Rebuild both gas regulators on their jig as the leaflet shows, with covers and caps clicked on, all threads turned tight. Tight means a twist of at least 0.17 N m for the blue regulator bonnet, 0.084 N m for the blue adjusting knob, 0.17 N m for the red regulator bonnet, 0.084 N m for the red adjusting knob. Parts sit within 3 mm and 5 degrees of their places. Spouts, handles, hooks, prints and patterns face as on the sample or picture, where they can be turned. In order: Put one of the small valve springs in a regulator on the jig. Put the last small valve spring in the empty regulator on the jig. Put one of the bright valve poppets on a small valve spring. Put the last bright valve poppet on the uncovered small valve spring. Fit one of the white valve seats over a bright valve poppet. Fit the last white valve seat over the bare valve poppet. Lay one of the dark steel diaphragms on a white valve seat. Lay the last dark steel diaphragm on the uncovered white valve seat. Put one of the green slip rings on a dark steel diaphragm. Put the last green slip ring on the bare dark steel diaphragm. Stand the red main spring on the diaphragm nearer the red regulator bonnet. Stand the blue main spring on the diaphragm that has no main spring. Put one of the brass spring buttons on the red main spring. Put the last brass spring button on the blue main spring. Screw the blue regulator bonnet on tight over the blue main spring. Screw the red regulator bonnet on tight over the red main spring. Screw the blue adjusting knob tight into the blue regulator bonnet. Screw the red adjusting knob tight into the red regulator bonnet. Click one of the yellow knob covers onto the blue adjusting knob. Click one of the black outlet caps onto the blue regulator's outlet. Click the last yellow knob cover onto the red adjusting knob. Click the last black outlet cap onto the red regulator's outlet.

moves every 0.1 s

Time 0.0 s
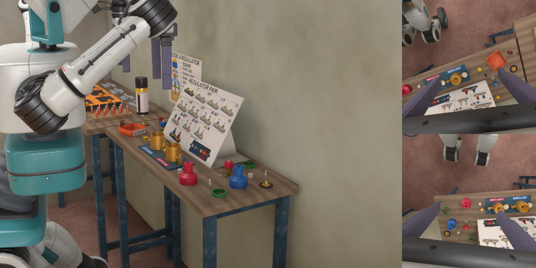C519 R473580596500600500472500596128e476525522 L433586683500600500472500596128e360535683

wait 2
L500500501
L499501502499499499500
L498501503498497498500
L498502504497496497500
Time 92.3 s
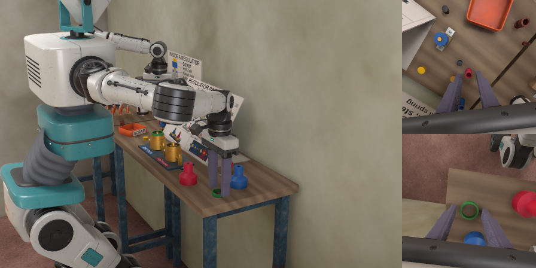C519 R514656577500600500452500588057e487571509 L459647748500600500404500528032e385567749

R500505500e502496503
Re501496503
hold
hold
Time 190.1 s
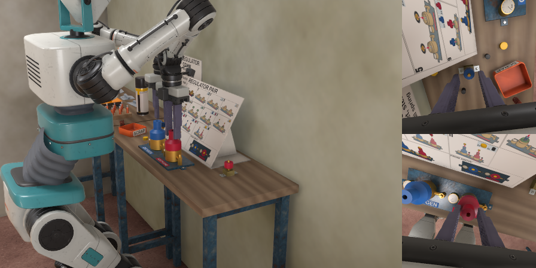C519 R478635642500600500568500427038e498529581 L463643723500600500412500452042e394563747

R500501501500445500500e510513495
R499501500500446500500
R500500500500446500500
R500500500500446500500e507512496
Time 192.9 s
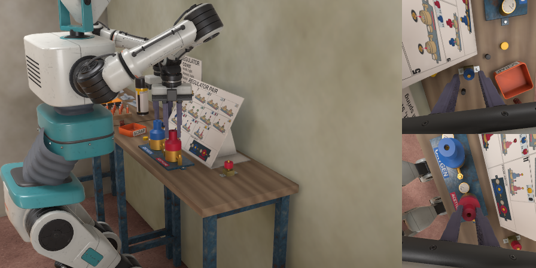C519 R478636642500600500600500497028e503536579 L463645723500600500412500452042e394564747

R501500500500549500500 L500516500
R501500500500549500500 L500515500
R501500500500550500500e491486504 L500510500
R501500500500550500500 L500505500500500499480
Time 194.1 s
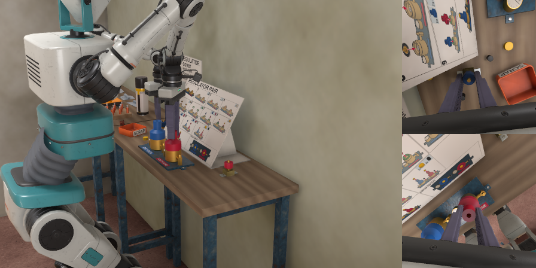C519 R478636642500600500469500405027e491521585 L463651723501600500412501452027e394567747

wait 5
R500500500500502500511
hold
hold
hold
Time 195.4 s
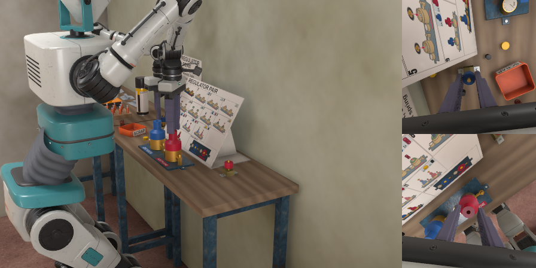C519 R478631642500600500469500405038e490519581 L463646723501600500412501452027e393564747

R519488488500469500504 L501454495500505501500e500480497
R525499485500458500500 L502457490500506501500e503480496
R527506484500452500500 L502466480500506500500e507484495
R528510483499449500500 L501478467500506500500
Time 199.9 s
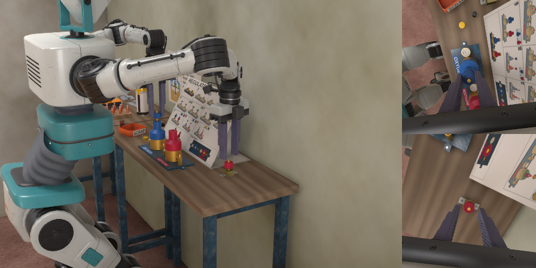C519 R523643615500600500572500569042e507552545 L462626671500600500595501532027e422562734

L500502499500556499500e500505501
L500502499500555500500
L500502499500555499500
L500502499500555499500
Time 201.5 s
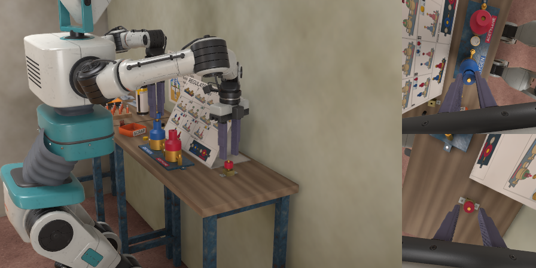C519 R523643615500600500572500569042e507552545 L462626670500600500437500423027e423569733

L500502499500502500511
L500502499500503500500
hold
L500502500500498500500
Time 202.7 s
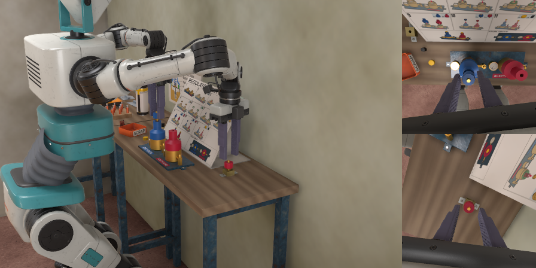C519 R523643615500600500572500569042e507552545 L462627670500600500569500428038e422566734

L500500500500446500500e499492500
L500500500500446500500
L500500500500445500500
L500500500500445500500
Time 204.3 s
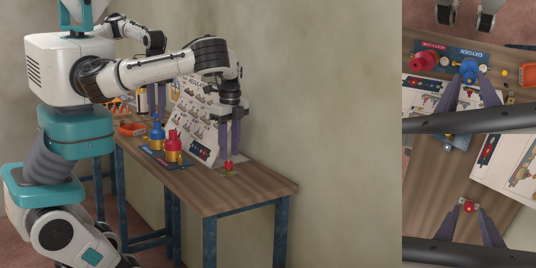C519 R523643615500600500572500569042e507552545 L462627670500600500419500558038e421555733

L500500500500446500500
L500500500500448500484e498491499
L500500500500457500500
L500499500500469499500
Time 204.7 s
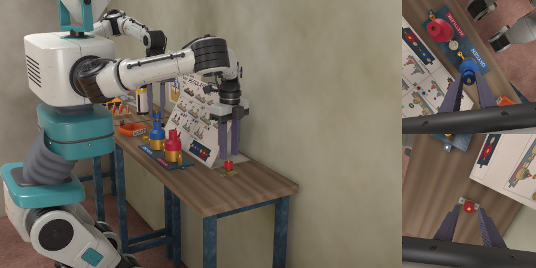C519 R523643615500600500572500569042e507552545 L462627670499600500400499497027e420552732

L501500500500483499500
L501500500500498500500
L500500500500522500493
L500500500500544500500
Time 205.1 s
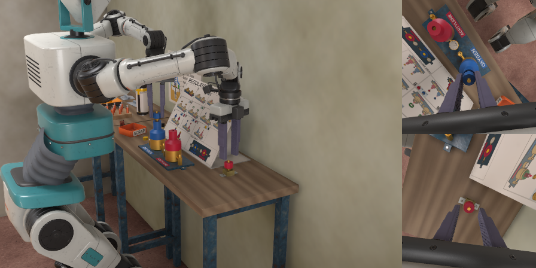C519 R523643615500600500572500569042e507552545 L462627670500600500400500506027e420552732

L500500500500553500504e500506502
L501500500500554500500
L501500500500554500500
L501500500500554500500
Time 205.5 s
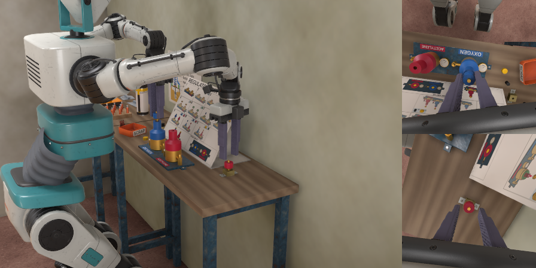C519 R523643615500600500572500569042e507552545 L462627670500600500437500578027e421556733

L501500500500555500500e501506501
L501500500500555500500
L501500500500554500500
L501500500500554500500
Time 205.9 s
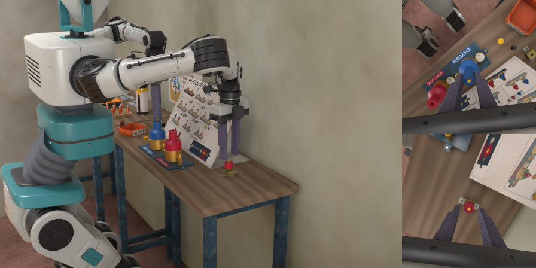C519 R523643615500600500572500569042e507552545 L462627670500600500505500600027e421559733

L501500500500554500500e501504500
L501500500500555500500
L501500500500555500500
L501500499500554499500
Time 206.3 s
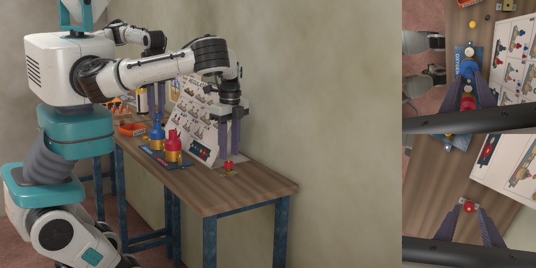C519 R523643615500600500572500569042e507552545 L462627671500600500583500555027e422562734

L501500499500554499500e501502499
L501500499500555500500
L501500499500555500500
L500500499500554499500
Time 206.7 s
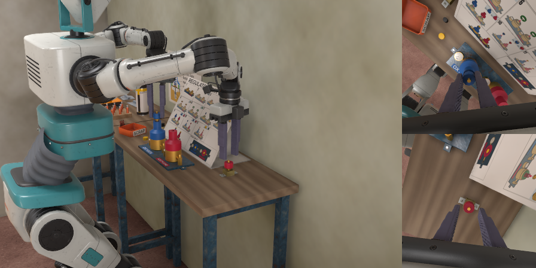C519 R523643615500600500572500569042e507552545 L462627671500600500597500475027e422564734

L500500499500554499500
L500500499500555500500e500504501
L500500499500555500500
L500500499500554500500
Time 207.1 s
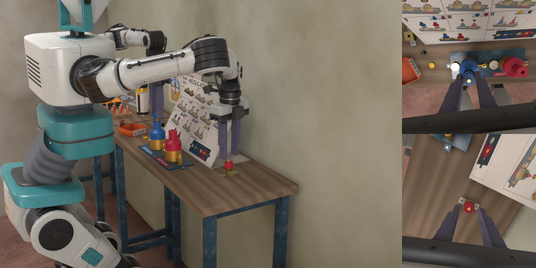C519 R523643615500600500572500569042e507552545 L462627670500600500547500412027e422566734

L500500500500554500500e500502500
L500500500500555500500
L500500500500555500500
L500500500500553500500
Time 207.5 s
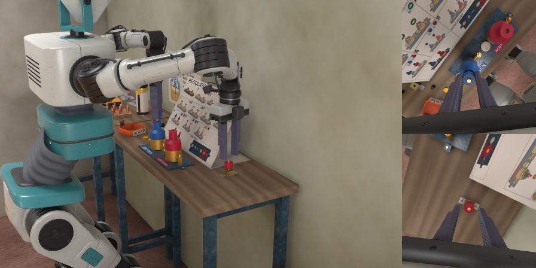C519 R523643615500600500572500569042e507552545 L462627670500600500466500406027e423568734

L500500500500543500500
L500500500500530500500
L500500500500516500500
hold
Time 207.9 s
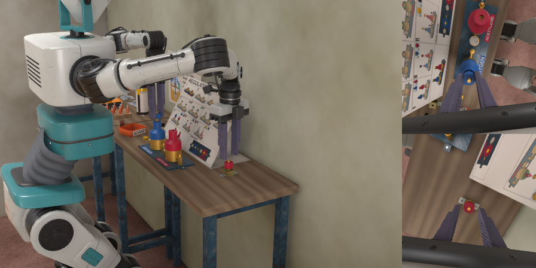C519 R523643615500600500572500569042e507552545 L462627670500600500434500425027e423569734

L500500500500501500500
hold
hold
L500500500500501500511
L500500500500502500500
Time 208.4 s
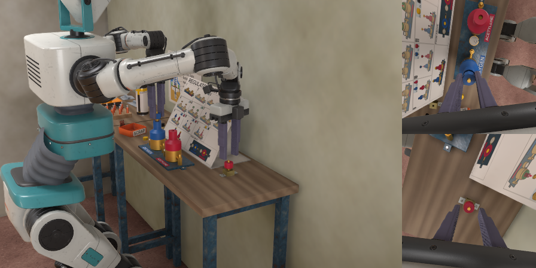C519 R523643615500600500572500569042e507552545 L462627670500600500433500426027e423569734

L500500500500502500500
L500500500500498500500e499496501
L500500500500480500500e500494499
L500500500500460500500
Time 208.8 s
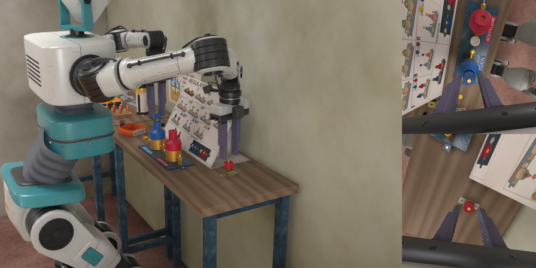C519 R523643615500600500572500569042e507552545 L462627670500600500441500419038e423568734

L500500500500450500500
L501499500500449500500
L500501500500449500500
L500501500500449500500e498494502
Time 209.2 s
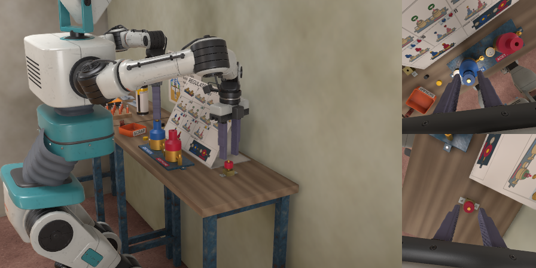C519 R523643615500600500572500569042e507552545 L462627670500600500514500401038e423567734

L500500500500449500500
L500500500500449500500
L500500500500449500500
L500499500500449500500e499494500
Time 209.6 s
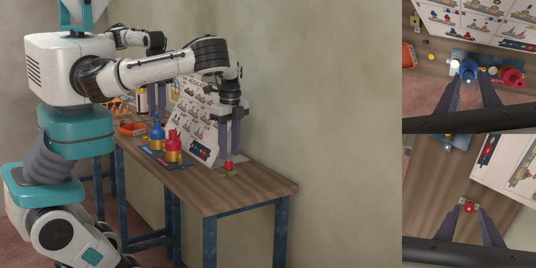C519 R523643615500600500572500569042e507552545 L462627670500600500574500432038e422565734

L500500500500449500500
L500500500500449500500
L500500500500449500500
L500500500500449500500e499493500
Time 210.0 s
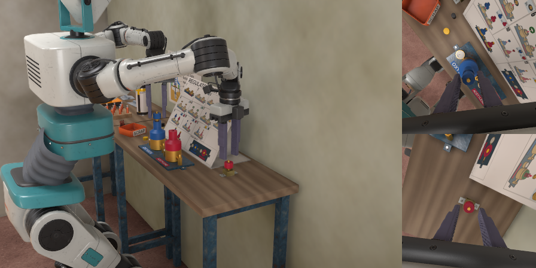C519 R523643615500600500572500569042e507552545 L462627670500600500599500513038e422563734

L500500500500449500500
L500500500500449500500
L499500500500450500500
L500500500499450500500e498493500
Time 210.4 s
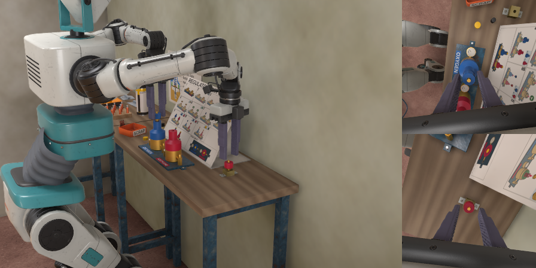C519 R523643615500600500572500569042e507552545 L462627670500600501561500579038e422561733

L500500500499449500500
L500500500500449500500
L500500500500449500500
L500500500500449500500e499493499
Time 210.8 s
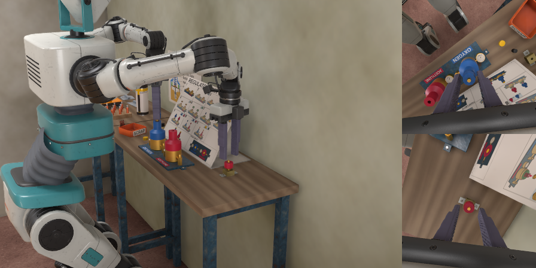C519 R523643615500600500572500569042e507552545 L462627670500600500488500599038e421559733

L500500500500449500500
L500500500500449500500
L500500500499449500500
L500500500499449500500e498491499
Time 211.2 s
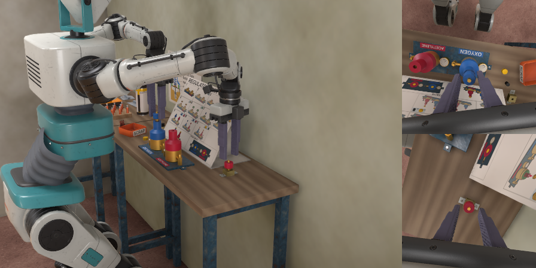C519 R523643615500600500572500569042e507552545 L462627670500600500422500562038e421556733

L500500500500449500500
L500499500500451500484
L500500500500460500500
L500500500500471500500
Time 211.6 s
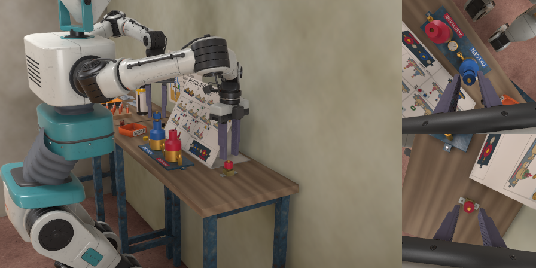C519 R523643615500600500572500569042e507552545 L462627670500600500400500496038e420553732

L500500500500484500500
L500500500500498499500
L500500500500522500500
L501500500500544500492e500505502
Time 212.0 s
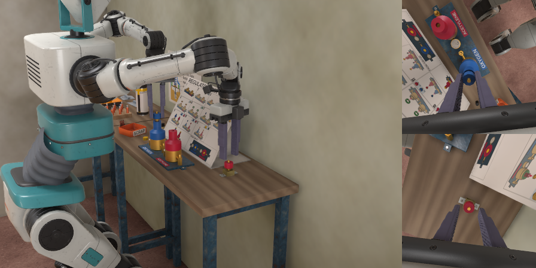C519 R523643615500600500572500569042e507552545 L462627670500600500400500496027e421553732

L500500500500553500500
L501500500500554500500
L501500500500555500504
L501500500500555500500e501506501
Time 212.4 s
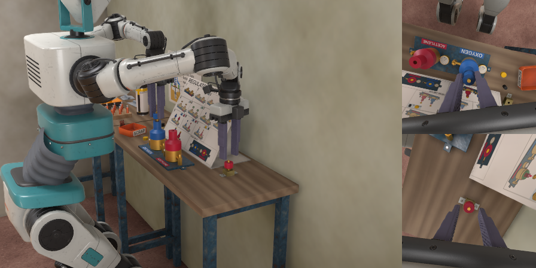C519 R523643615500600500572500569042e507552545 L462627670500600500429500571027e421557733

L501500500500554500500
L501500500500554500500
L501500500500554500500e501505500
L501500500500555500500
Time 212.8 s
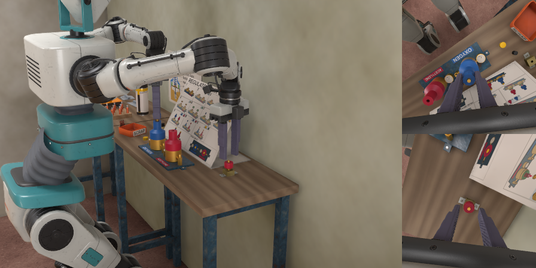C519 R523643615500600500572500569042e507552545 L462627670500600500504500600027e421559733

L501500500500555500500
L501500500500554500500
L501500500500554499500e501502499
L501500500500554499500
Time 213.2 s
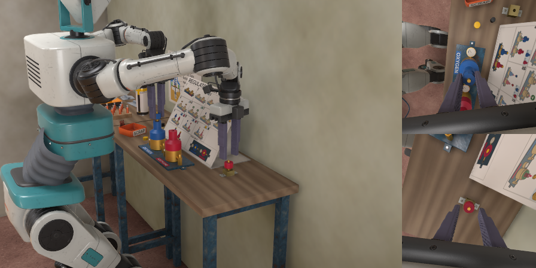C519 R523643615500600500572500569042e507552545 L462627670500600500577500564027e422562734

L501500500500555500500
L501500500500555500500
L500500500500554499500
L500500500500554499500e500503500
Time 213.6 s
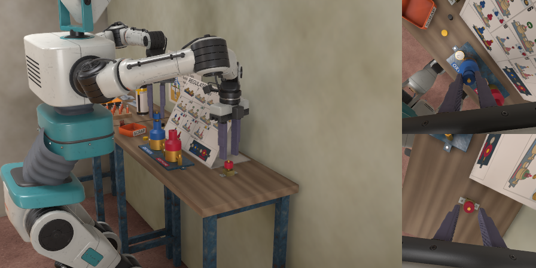C519 R523643615500600500572500569042e507552545 L462627671500600500599500486027e422565734

L500500500500555500500
L500500499500555500500
L500500500500554499500
L500500500500554499500e499502501
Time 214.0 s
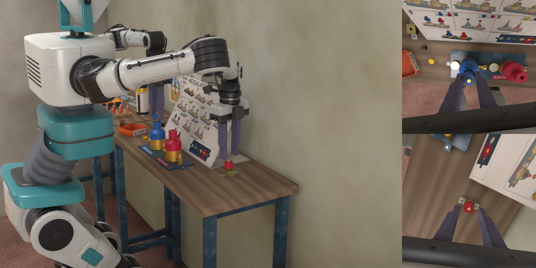C519 R523643615500600500572500569042e507552545 L462627670500600500556500417027e422567734

L500500500500555500500
L500500500500555500500
L500500500500554500500
L500500500500552500500e500503500
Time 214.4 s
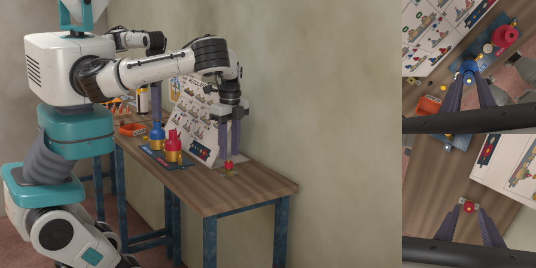C519 R523643615500600500572500569042e507552545 L462627670500600500476500403027e423568734

L500500500500543500500
L500500500500531500500
L500500500500517500500
hold
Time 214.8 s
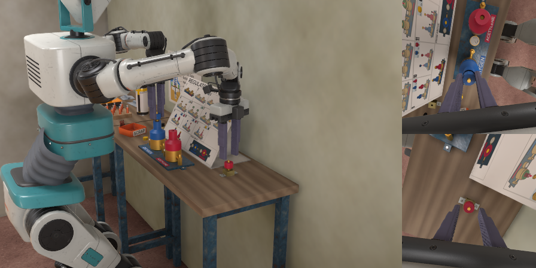C519 R523643615500600500572500569042e507552545 L462627670500600500434500425027e423569734

hold
L500500500500501500511
L500500500500502500500
L500500500500502500500
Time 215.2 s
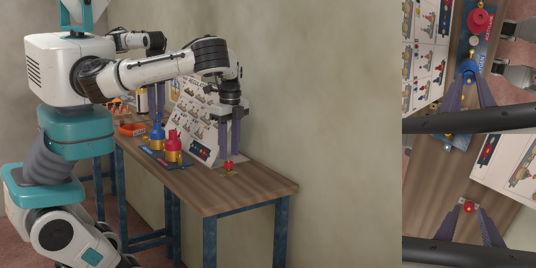C519 R523643615500600500572500569042e507552545 L462627670500600500432500427033e423569734

L500500500500498500500
L500500500500478500500
L500500500500456500500e500493499
L500500500500447500500
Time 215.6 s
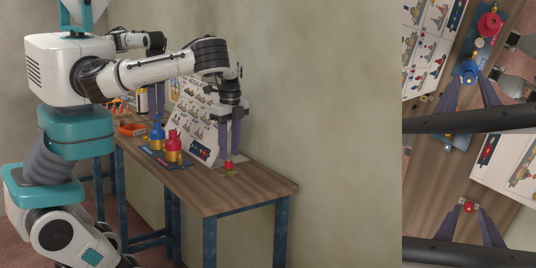C519 R523643615500600500572500569042e507552545 L462627670500600500460500408038e423568734

L500500500500446500500
L500500500500446500500
L500500500500445500500
L500500500500445500500e499493500
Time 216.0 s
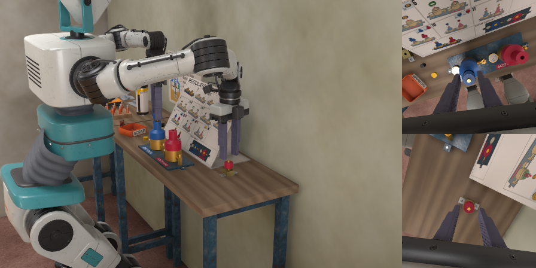C519 R523643615500600500572500569042e507552545 L462627670500600500541500409038e422567734

L500500500500446500500
L500500500500446500500
L500500500500445500500
L500500500500445500500
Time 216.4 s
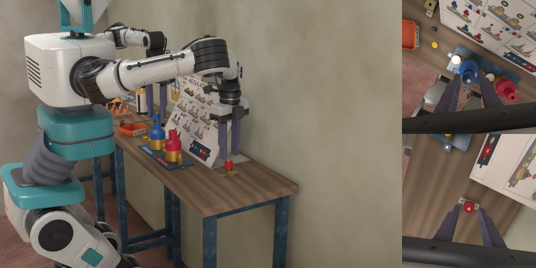C519 R523643615500600500572500569042e507552545 L462627670500600500591500459038e422565734

L500500500500446500500e499492500
L500500500500446500500
L500500500500446500500
L500500500500446500500
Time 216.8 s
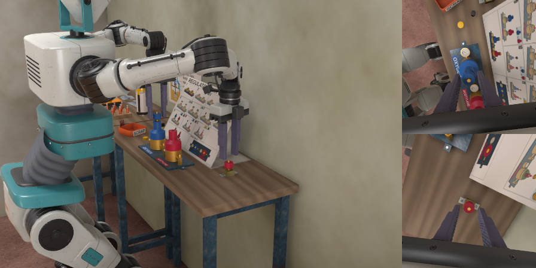C519 R523643615500600500572500569042e507552545 L462627670500600500587500549038e422562734

L500500500500445500500
L500500500500445500500e499494500
L500500500500446500500
L500500500500446500500e498491500
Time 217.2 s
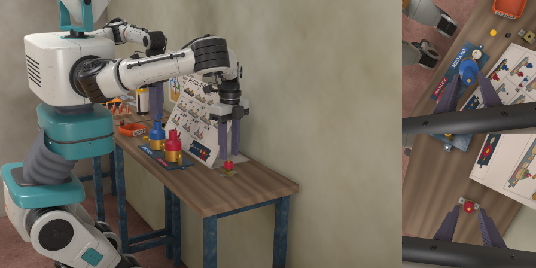C519 R523643615500600500572500569042e507552545 L462627670500600500522500597038e422560733

L500500500499445500500
L500499500500445500500
L500500500500448500484
L500500500500457500500
